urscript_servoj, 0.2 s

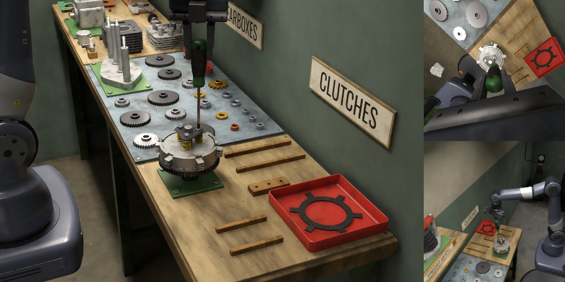R joints -14 20 78 0 83 -50, 468 100 300, -1 -1 -100, 89 -45 -1, 31. Torso joints 478. Base. Camera 83 -880 715, 33 79 -51, 92 -39 0
servoj([-0.2404, 0.3414, 1.3627, -0.0020, 1.4524, -0.8655])
rq_move(183)
set_torso([0.478])
set_base([0.000, 0.000, 0.0000])

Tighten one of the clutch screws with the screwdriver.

servoj([-0.2362, 0.3400, 1.3683, -0.0034, 1.4438, -0.3466])
rq_move(206)
set_base([0.000, 0.000, -0.0001])
